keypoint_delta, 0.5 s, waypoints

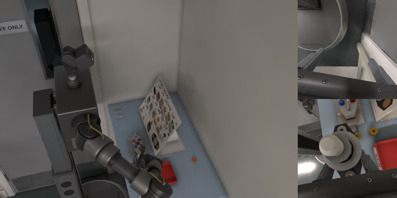R -62 1454 991, -13 87 48, 96 0 26, 58. L -410 1793 1379, 9 100 2, -5 -2 100, 110. Camera 2381, -1 68 73, 100 1 0

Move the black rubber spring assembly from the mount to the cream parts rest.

R502549474513500503488500496 L500500501499501499499501499
